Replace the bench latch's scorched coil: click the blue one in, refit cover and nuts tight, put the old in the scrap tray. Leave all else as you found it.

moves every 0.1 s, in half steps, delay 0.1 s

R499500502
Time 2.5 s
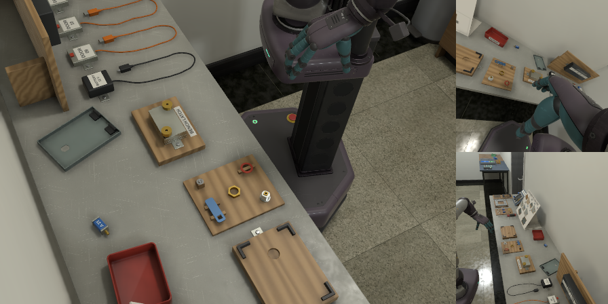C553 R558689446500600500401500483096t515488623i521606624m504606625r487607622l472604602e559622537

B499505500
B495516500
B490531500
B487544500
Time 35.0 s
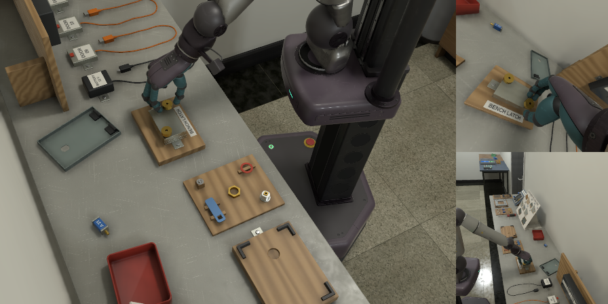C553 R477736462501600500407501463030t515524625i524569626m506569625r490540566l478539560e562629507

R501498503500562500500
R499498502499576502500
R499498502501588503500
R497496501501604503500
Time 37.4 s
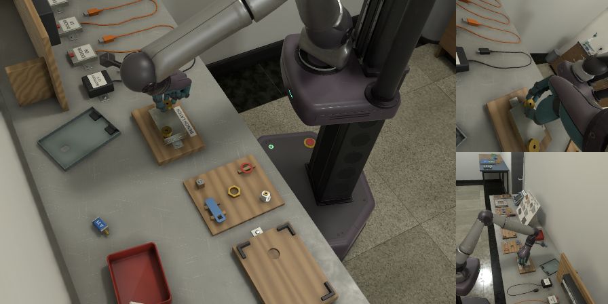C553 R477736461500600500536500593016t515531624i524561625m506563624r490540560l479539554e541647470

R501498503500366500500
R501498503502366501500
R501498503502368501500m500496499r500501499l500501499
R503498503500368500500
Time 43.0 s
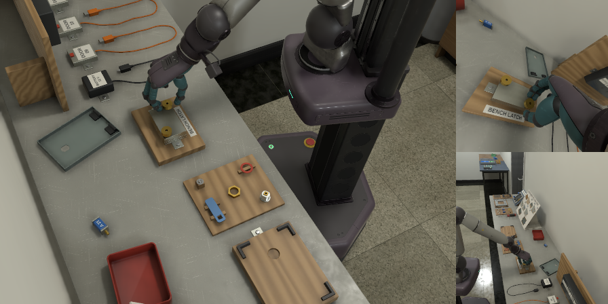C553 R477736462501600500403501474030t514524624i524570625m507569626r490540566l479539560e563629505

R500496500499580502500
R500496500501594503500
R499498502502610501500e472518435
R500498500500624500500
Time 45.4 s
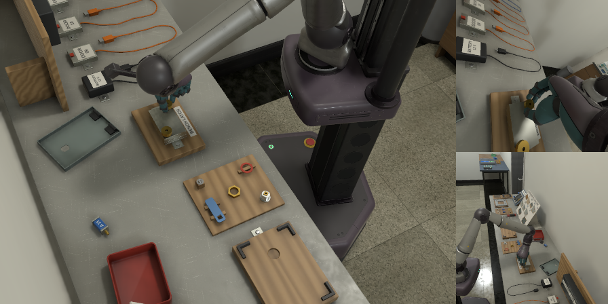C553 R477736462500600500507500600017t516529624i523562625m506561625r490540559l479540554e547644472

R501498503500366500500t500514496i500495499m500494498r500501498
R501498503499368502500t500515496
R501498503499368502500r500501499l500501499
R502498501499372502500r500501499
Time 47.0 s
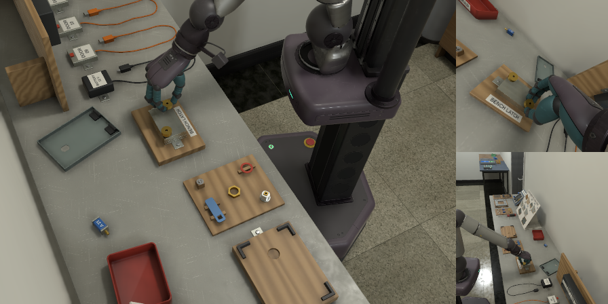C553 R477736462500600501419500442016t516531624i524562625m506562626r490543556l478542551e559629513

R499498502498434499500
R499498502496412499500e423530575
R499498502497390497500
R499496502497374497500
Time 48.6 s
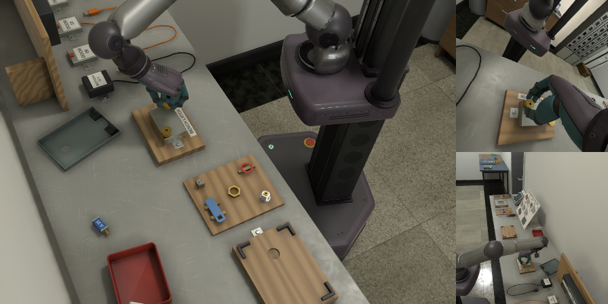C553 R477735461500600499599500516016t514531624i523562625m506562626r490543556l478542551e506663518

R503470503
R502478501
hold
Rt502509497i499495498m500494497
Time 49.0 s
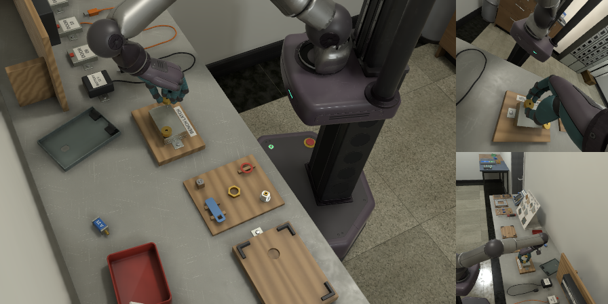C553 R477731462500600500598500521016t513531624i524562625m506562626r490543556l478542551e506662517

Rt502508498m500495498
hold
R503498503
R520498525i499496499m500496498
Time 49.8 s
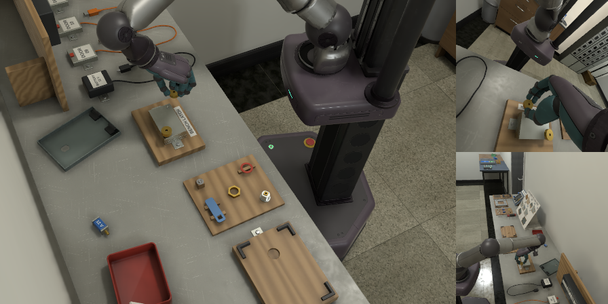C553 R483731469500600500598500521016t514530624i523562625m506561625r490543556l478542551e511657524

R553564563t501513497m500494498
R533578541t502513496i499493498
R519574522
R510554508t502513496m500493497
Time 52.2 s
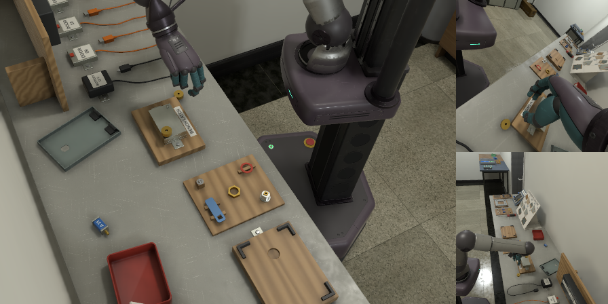C553 R488727468500600501560500420033t515522624i524571625m506571625r490540566l479539560e535641534

R478498440499628502500
R481500445499624502500
R483500455499614502500
R487500461499604502500
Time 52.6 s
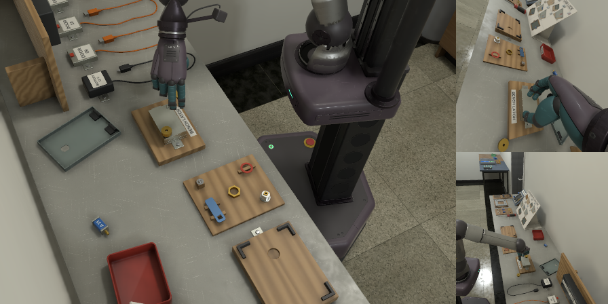C553 R484727457501600501488501401033t515522624i524571625m506571625r490540566l479539560e549633526

R491498469499592502500
R493498474499578504500
R495498479499566504500
R495498481499558502500
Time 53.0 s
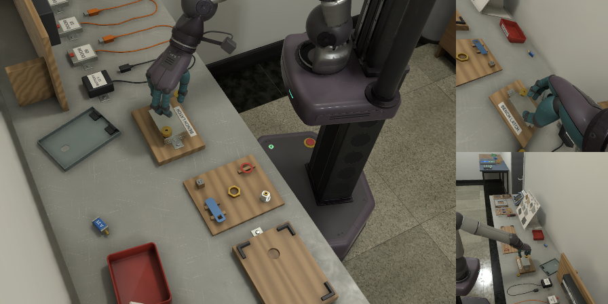C553 R482727451501600501436501423033t515522624i524571625m506571625r490540566l479539560e559629516

R496498481500558500500
R496496483500558500500
R495496485499560502500
R494498487499562502500
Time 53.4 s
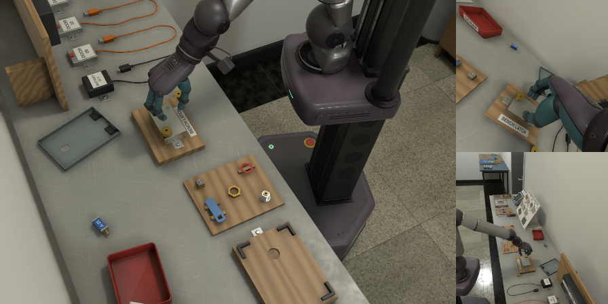C553 R481727448501600500413501450033t515522624i524571625m506571625r490540566l479539560e563629510

R494498487501564503500
R493498484501578503500
R492500482501596503500
R492504482499614502500
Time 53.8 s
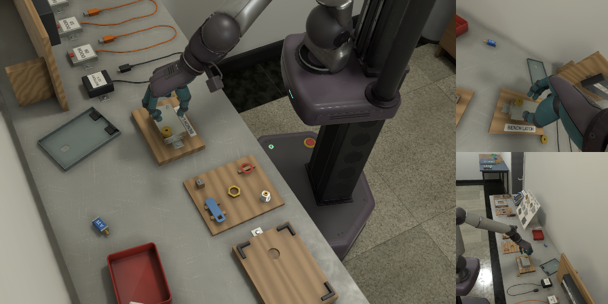C553 R480727445501600500401501487033t515522624i524571625m506571625r490540566l479539560e561630504

R495508485499622502500
R497512492499626502500
R500512496502628501500
R501512498501630498500
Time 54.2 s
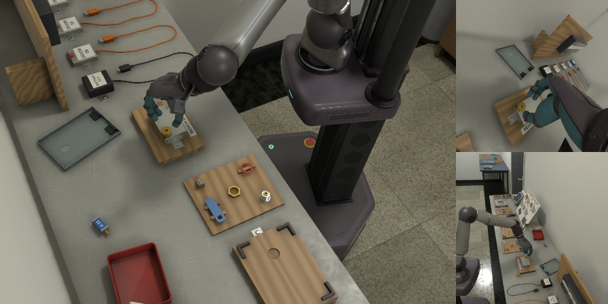C553 R478728442500600499416500554033t515522624i524571625m506571625r490540566l479539560e552634491

R503510499501628498500
R504508501500628500500e432562433
R504506501500628500500
R503506503499624497500
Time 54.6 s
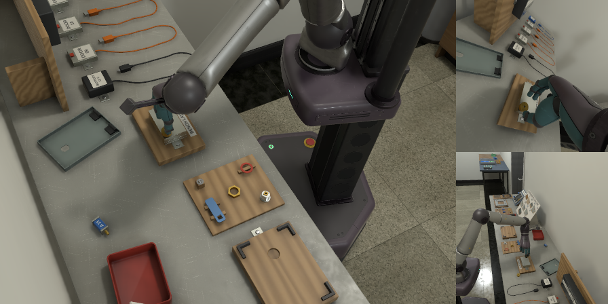C553 R478730442499600500477500597033t515522624i524571625m506571625r490540566l479539560e542644476

R501508503499616497500
R501518503499586497500
R501534503498548499500
R501536503498518499500
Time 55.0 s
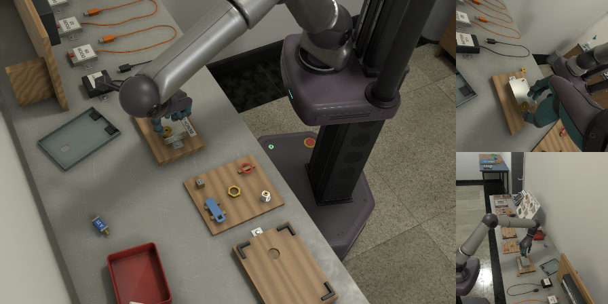C553 R478731442500600501544500590033t515522624i524571625m506571625r490540566l479539560e532653470

R501528503t500502500i500498500m500498500
Rt500510500i500495500m500495500
Rt500505500
Rt500505500i500495500m500495500
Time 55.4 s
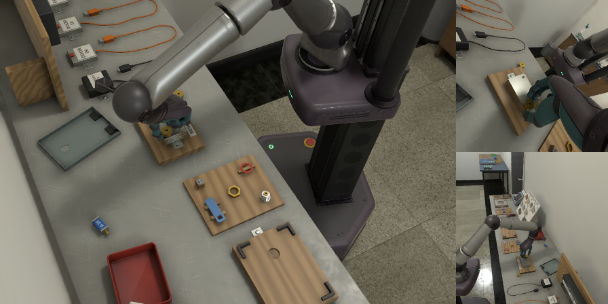C553 R478737442500600500551500586029t515525624i524569625m506569625r490540566l479539560e530655469

Rt500499500i500495500m500495500
Rt500501500i500499500m501500500
Rt500506498i500499499m500499499r500500499l500500499
Rt501511497i499497499m500497498r500500497l501500497
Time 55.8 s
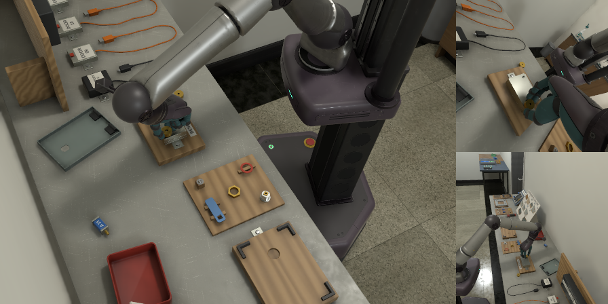C553 R478737442500600500551500586021t515528625i524563625m506564625r490540566l479539560e530655469

Rt501514496i499495498m499495498
Rr500500497l501501497
Rt501513497i500495499m500494498r500500497l501500497
R503498503l500500498
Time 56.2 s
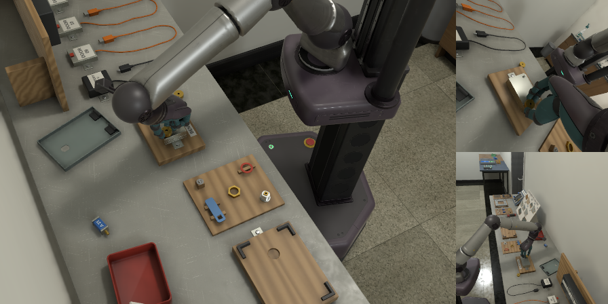C553 R478737442500600500551500586017t515531624i523562624m506564625r490540563l479539556e530655469

Rr500500497l500500498
Rr500500497l500500498
Rl500501498
R503498503500486500500t501517494i499494498m499493497r500501498l500501498
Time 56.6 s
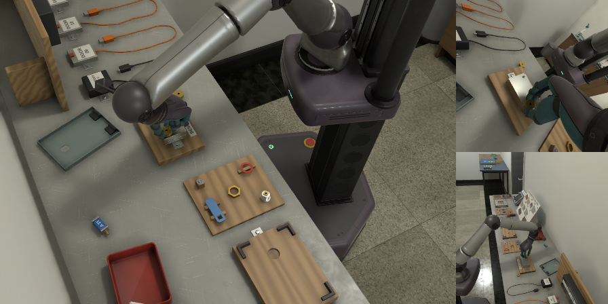C553 R478737442500600500551500586017t516531624i524562625m506563625r490540559l479539553e530655469

R503500503500448500500t501521492i498492497m499491496r500501498
R503498503500406500500l500501499
R503498503500380500500t501522492i498491497m500490497r500501499l500501499e552450527
R503498503500368500500
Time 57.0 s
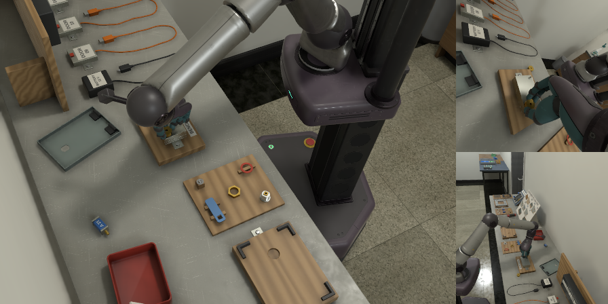C553 R478737442500600500519501598015t516531624i523561625m505562624r490541557l478541552e533652470

R503498503502366501500t500522492i499491497m500491497r499501499
R503498503502364501500r499501499
R503498503502364501500
R502498505500364500500
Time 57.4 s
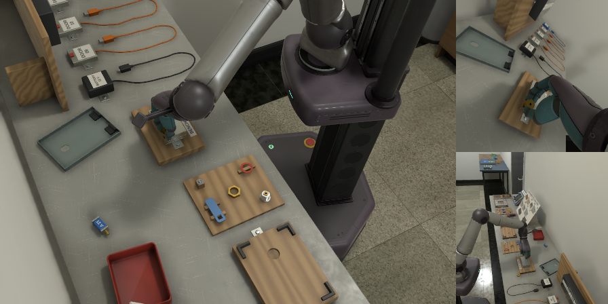C553 R478737441500600500443500582015t517531624i523561624m506562625r490542556l478541551e543642478

R502498505500366500500
R502498505499370502500t498522492r500501499
R502498505499378502500
R502498505499386502500
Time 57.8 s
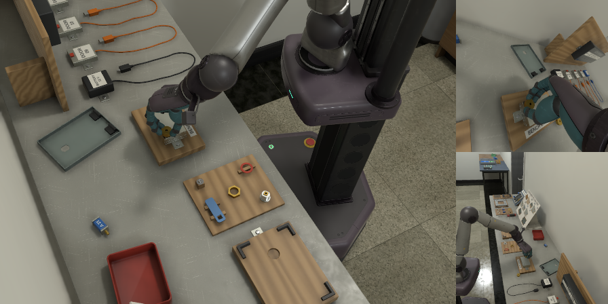C553 R478737441501600500402501518015t517531624i523561624m506562625r490543556l478541551e552634492

R502498505499400502500
R500498504499416502500
R500498504499426502500
R500500504499430502500
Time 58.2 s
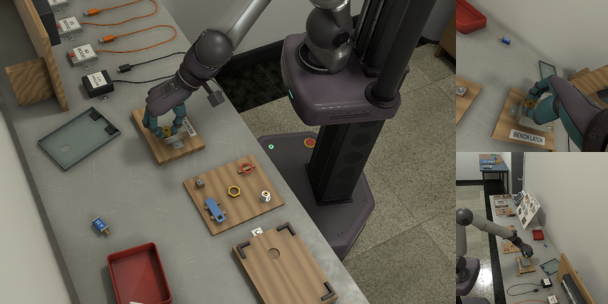C553 R478737441501600500408501461015t516532624i524561625m506563625r490543556l478541551e554631502

R498500506499430502500
R498500506498430499500e431524589
R499498504498428499500
R499498504498422499500
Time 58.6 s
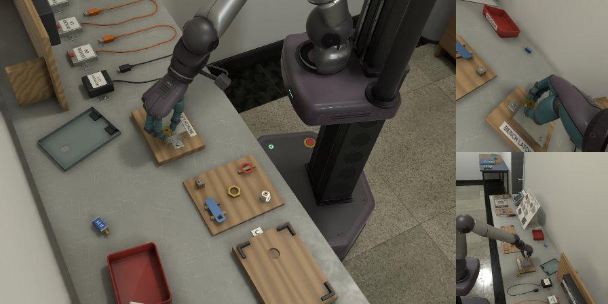C553 R479737442500600501431501427015t516532624i524561625m506563625r490543556l478541551e546633514

R499498504498406499500
R499498504496386499500
R499496504496372499500
R497496503496368500500
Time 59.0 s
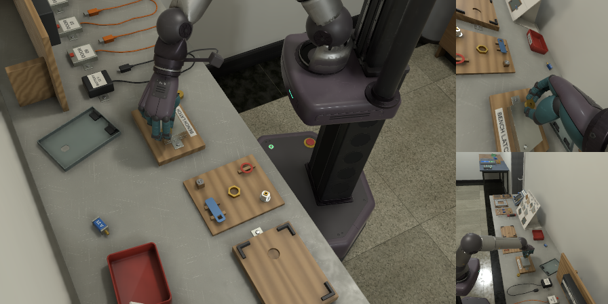C553 R479737442501600502483502402015t515532624i523561624m506563625r490543556l478541551e527645534

R497498501496366500500t498521492
R499498502498366499500
R499498502498366499500
R500498500500366500500
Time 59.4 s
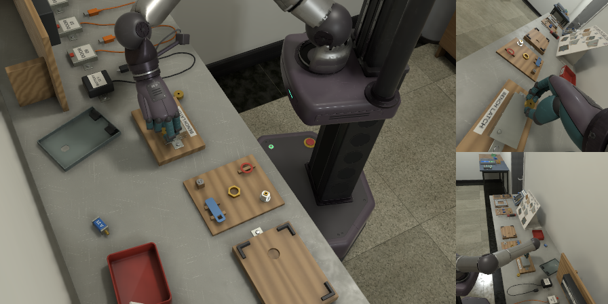C553 R478737442500600500558501419015t515532624i524561625m506563625r490543556l478541551e506669538

R500498500500366500500
R500498500501366498500
R500498500501366498500
R501498498501372498500t499516495i499493498m500492497e497504381
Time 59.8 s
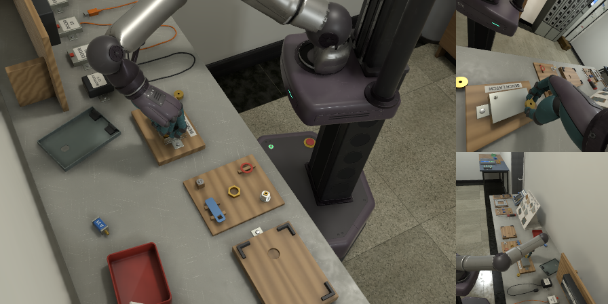C553 R478737442500600500599500485015t514532624i523561625m506563625r490543556l478541551e496680521

R503498499501408498500t500505499i500498500m500497499e511482412
R503498499502456501500t500499500i500501500m500501500e515472450
R502498501502524501500t500497500i500503500m500503500e516470504
R502500501500580500500t499496500i500505500m500505500
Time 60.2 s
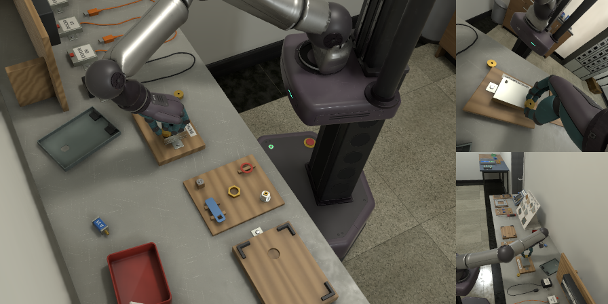C553 R478737442500600500595500531018t516530624i524562625m506564625r490543556l478541551e496679506

R501498503500616500500t499495500i500506500m500505500r500498504l500500503
R501498503500630500500i500506500r500499504l500499503
R501496503500634500500t500498500i500503500r500498507l501498506
R501496503498634499500l500499504
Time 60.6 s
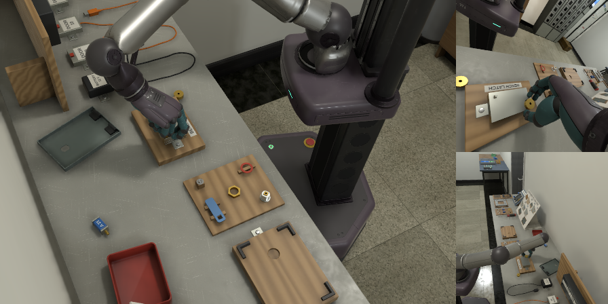C553 R478737442500600501597501476028t515525624i524568625m506569625r490541559l478541553e499673516

R501496503497634501500r500500504l500500503
R501498503497634501500r500500502l500500502
R501498503497634501500m501500500r500500502
R501498503497634501500
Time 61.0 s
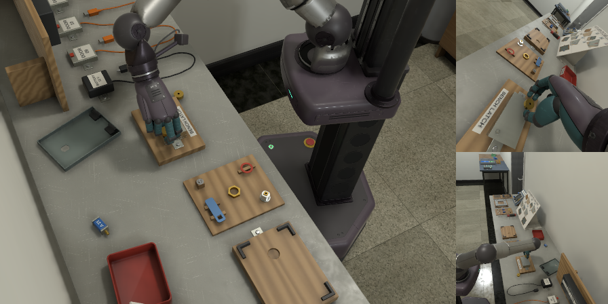C553 R478737442500600501542501409030t515525624i524569625m506570625r490541564l478540558e511659531

R501498503497634501500r500500502l501500501
R503500503500632500500
R501500503499614502500
R501496503499594504500l500499501
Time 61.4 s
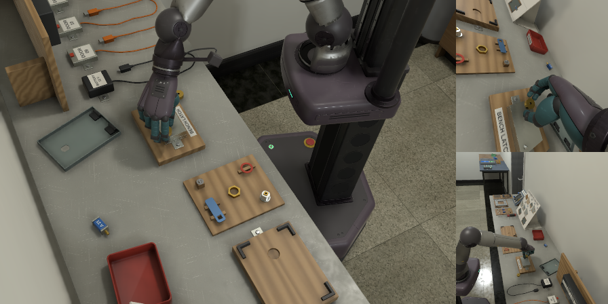C553 R478737442501600501465502406030t515525624i524569625m507570625r490541566l479540559e531641527

R499494502499580504500e587460414
R501494503499572502500
R502496501499566502500e562482428
R502496501499560502500
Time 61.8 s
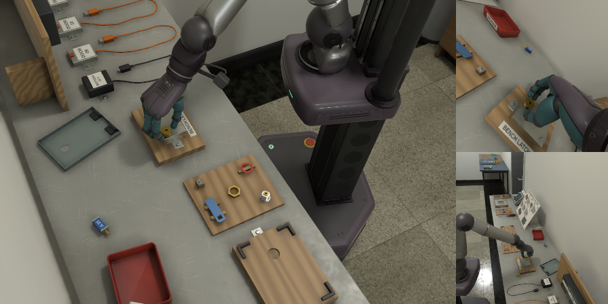C553 R478737442501600500425501434030t515525624i524569625m507570625r490541566l478539560e548632511

R502496501499558502500
R501494503499558502500
R502496501500566500500
R499496502500582500500
